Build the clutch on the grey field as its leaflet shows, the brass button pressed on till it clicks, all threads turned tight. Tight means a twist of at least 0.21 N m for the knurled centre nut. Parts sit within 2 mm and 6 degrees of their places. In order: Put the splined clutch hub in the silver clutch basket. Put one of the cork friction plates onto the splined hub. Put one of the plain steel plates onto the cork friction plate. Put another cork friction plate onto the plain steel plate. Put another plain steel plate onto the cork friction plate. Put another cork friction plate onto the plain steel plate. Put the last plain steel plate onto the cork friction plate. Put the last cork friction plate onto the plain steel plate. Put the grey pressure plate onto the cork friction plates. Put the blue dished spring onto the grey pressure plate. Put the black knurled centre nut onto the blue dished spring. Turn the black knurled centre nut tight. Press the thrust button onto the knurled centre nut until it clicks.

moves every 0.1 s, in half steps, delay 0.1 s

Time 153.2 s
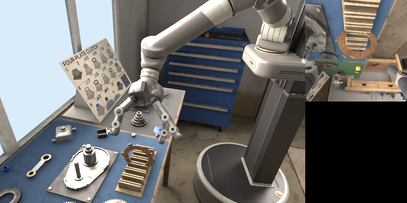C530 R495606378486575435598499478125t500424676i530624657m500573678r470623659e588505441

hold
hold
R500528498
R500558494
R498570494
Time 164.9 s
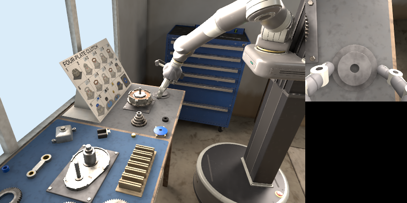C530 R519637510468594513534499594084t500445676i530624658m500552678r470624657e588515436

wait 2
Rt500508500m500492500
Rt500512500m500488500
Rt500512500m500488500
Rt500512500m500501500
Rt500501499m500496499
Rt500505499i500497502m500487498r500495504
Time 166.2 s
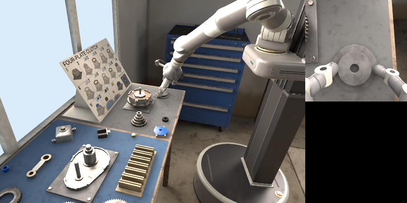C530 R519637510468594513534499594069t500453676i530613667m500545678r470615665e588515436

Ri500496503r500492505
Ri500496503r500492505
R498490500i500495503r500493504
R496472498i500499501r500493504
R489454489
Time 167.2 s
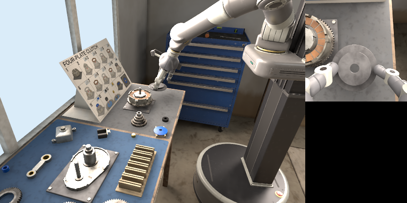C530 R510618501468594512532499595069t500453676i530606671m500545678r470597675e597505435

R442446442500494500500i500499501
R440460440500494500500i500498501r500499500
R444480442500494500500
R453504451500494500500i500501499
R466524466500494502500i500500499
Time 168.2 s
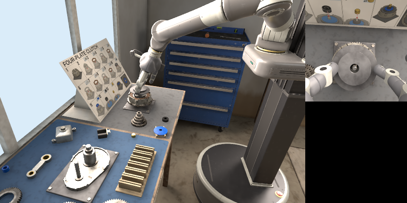C530 R490617481468594510524498597069t500453676i530598675m500545678r470594676e593512434

R502510500i500497501
hold
hold
hold
R500504500
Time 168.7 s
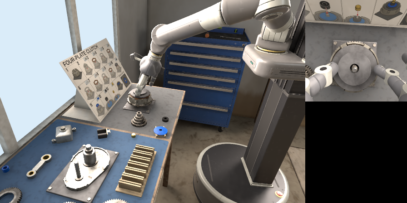C530 R490619481467594510524498597069t500453676i530594676m500545678r470594676e593513433

R500510500498500502500
R500512502
R502510502
R502508500
R500504500
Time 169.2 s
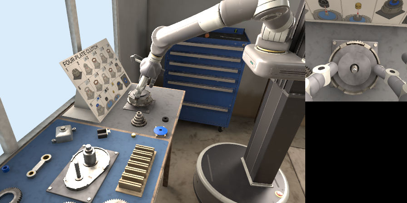C530 R490622481467594509524499597070t500452676i530594676m500545678r470594676e592514433

hold
hold
Rt500511499i500503499m500482497r500503499
Rt500502500i500513493m500493499r500514493
Rt500493500i500525485m500506500r500519489
Rt500491500i500521487m500511500r500521487
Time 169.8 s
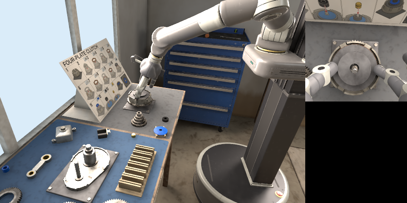C530 R490622481466594509524499597070t500452676i530601673m500545678r470602673e592514434

R500490500t500488500i500517488m500493499r500518487
R500464496500502498500t500494500i500502499m500482497r500505497
R505452486498508498500t500502500i500492506m500473496r500493505
R512458475498514498500t500510499i500492506r500492506
R517474461496522496500t500502499i500507494m500511502r500507494
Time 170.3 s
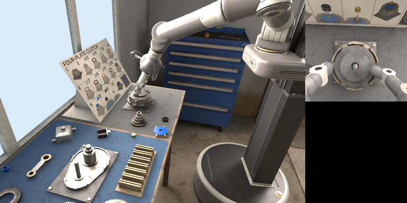C530 R491616480468594509527500596066t500444676i530618663m500533676r470618663e594511434

R522494447494528494500t500504500
R524508440495532492500t500505500
R526512436493534491500t500505500
R527512434493536491500e519518481
R529512434493536491500
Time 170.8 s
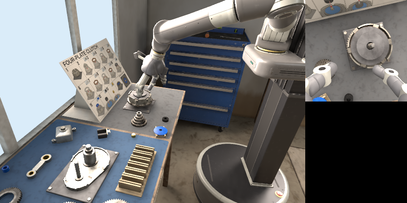C530 R497614465476596512552502585068t500452676i530624657m500543678r470624658e601512429

R529512432493534491500m500501500
R527512432493534491500
R527512434493536491500
R527512434492536493500
R529512434492534493500
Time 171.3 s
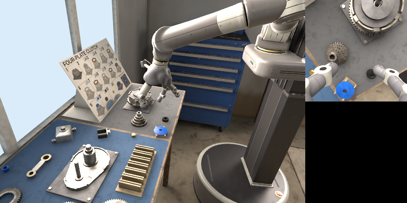C530 R506618445489599512580502559068t500453676i530624657m500544678r470624657e606515425

R528512436491534491500
R524512441491532491500
R522510447493530491500
R519508457494524494500
R512506471496516496500
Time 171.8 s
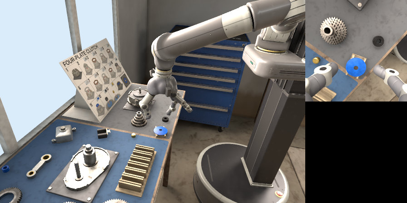C530 R513621428499600507595499532068t500453676i530624657m500544678r470624657e606516424

R507502484498510498500
R502500494498504500500
hold
hold
R500526502
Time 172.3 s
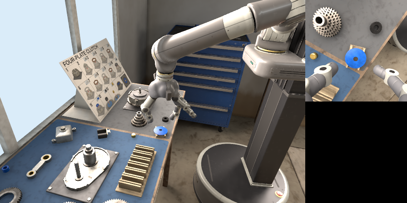C530 R514622425500600506597499526068t500453676i530624657m500544678r470624657e606516424

R500552502e493536491
R500560500
R500550500
R502536502
R500524502
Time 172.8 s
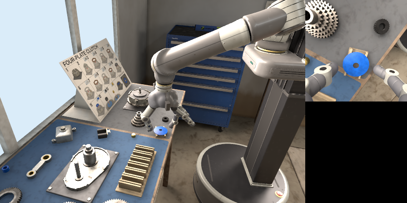C530 R514634425500600506596498526068t500453676i530624657m500544678r470624657e604524423

R500514500
R500506500
R500502500
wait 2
Rt500508500m500492500
Rt500512500m500488500
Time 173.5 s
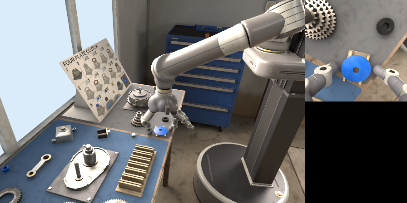C530 R514637425500600506597499526068t500453676i530624657m500544678r470624657e604525423

R502502502500498498500t500512500m500488500
R502502502t500507500m500499500
Rt500502499i500498502m500497499r500498501
Rt500503499i500493506m500493498r500493506
Rr500493506
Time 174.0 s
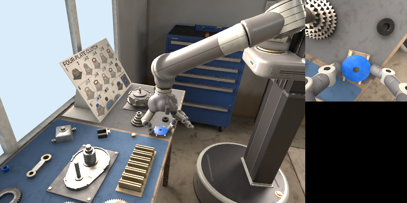C530 R514637425500600505596499527054t500460676i530624657m500537678r470624658e604525423

Rt500505499i500492506m500491498r500492506
Ri500492506m500492499r500492506
Ri500492506r500492506
Ri500492505r500492505
R500494502i500492505r500492505
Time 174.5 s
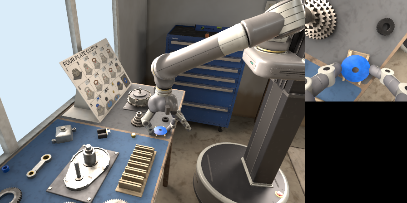C530 R514637425500600505596499527052t500460676i530612667m500535678r470611667e603525423

R498478506500498500500
R493460516500492500500i500493504r500493504
R488450529500484500500
R479450547500478498500
R472454560500472498500
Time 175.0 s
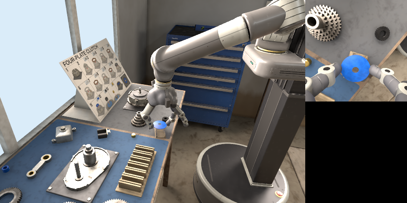C530 R512628430499600505594499535052t500460676i530602673m500535678r470601673e602519425

R469460568500466500500
R469462572500466500500
R467464572500466500500e472484524
R465468574500466500500e470488524
R467474574500466500500
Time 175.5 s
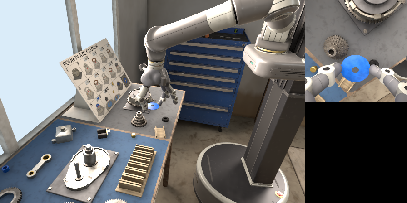C530 R504618447498600505580498561052t500460676i530601673m500535678r470601674e597513431

R467476574500466500500
R467482574502466500500
R467486574502466500500
R469492570500466500500
R471496566500468502500
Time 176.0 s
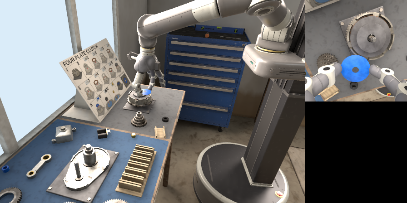C530 R495612467497600505555498583052t500460676i530601673m500535678r470601674e587511439

R476504555500472502500
R481510539500480500500
R488514523500488500500
R495514512500494500500
R500508502
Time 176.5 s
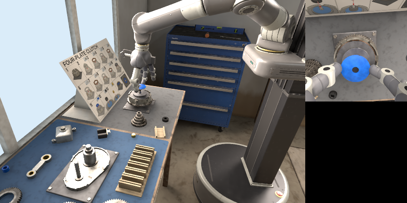C530 R489614481496600503534498594052t500460676i530601673m500535678r470601674e579512447

hold
R500500500
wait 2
R502500500
R502502500
R500504500500500502500
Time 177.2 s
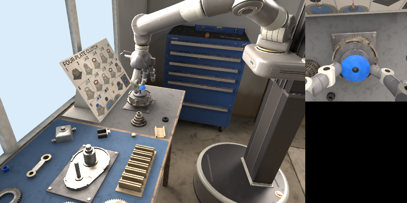C530 R489615481496600503534498594052t500460676i530601673m500535678r470601674e579512447

R500506500
R502510500
R502514500
R500514500
R500514500
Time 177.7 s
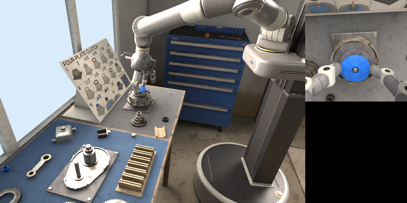C530 R489618481495600503534499594052t500460676i530601673m500535678r470601674e579513446

R500512500
R500508502t500504500i500499500m500494499
Rt500501500m500498500
Rt500499500i500501500m500501500
Rt500498500i500501500m500502500
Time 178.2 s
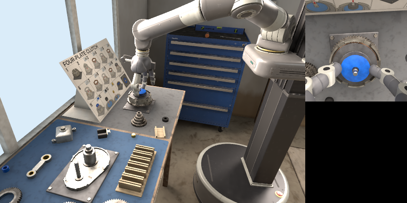C530 R489620481495600503534499594053t500460676i530600674m500536678r470601674e578515446

Rt500496500m500503500
Rt500495500m500504500
Rt500494500i500511493m500505500r500512493
Rt500496500i500516490r500516490
Rt500499500i500516489m500503500r500516489
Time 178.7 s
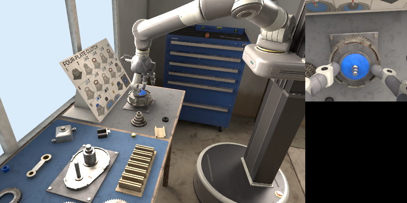C530 R489620481495600503534499594062t500455676i530603673m500540678r470602673e578515446

Rt500501500i500513490r500513490
Ri500509493r500509492
Ri500506495r500507495
Ri500503497
hold
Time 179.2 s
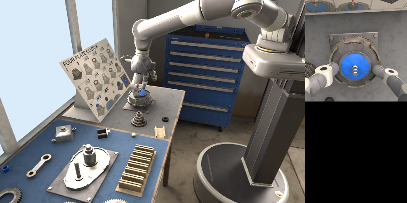C530 R489620481495600503534499594065t500454676i530623658m500543678r470624658e578515446

Ri500501499
R502496498t500504500m500496500
R511474491t500512500m500489500e515488491
R521454479500500498500t500503500i500498502m500495500r500499501e527476486
R537462462498500498500t500502500i500501500r500500499
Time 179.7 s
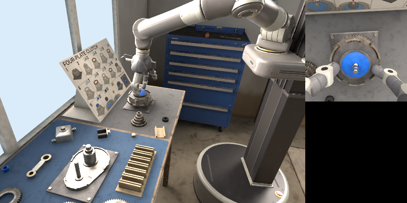C530 R491617480495600503534499594054t500460676i530625657m500537678r470624657e581512444

R550482447498500498500t500505500m500496500
R556502438498500496500t500505500r500501499
R563516434t500505500
R565526434498498496500i500499500m500496499r500500501
R563528436498500496500t500505499i500497503m500492498r500494505
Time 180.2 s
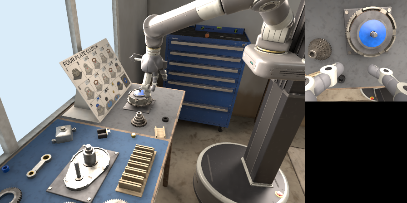C530 R506615464498600501534499594045t500464676i530624658m500532678r470625656e595507435

R556526440498500496500t500501500i500502498m500499500r500499500
R550522447t500501500m500502501r500501499e540504473
R537516460498500498500i500503497m500504501
R524510476
R509504491
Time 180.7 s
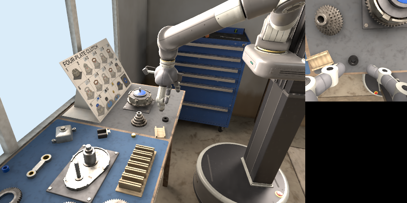C530 R519621450500600500534500594041t500466676i530624657m500531678r470625657e605507429

R502500498
R500500500
hold
R500504500
R502526500
R504550498
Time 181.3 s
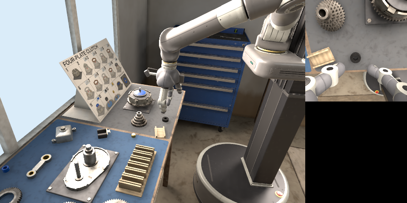C530 R520623449500600500534500594042t500466676i530624657m500532678r470625657e604508429

R504558498
R504550500
R504536500
R500524500
R500514500
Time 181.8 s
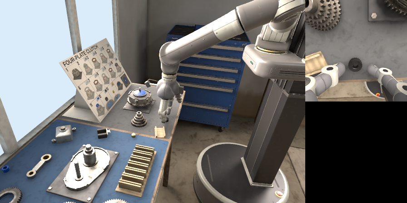C530 R521636448500600500534500594042t500466676i530624657m500532678r470625657e601515427

R500508500
hold
hold
Rt500508500m500492500
Rt500512500m500488500
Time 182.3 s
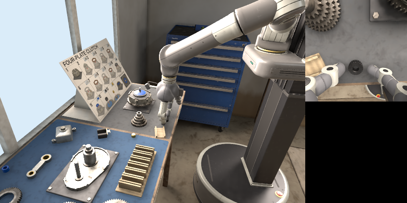C530 R520637448500600500534500594040t500467676i530624657m500531678r470625657e601515427

Rt500512500m500488500
Rt500501500m500499500
Rt500502499i500498502m500495498r500497502
Rt500505497i500493506m500491496r500493506
Rt500507498m500488496r500493506
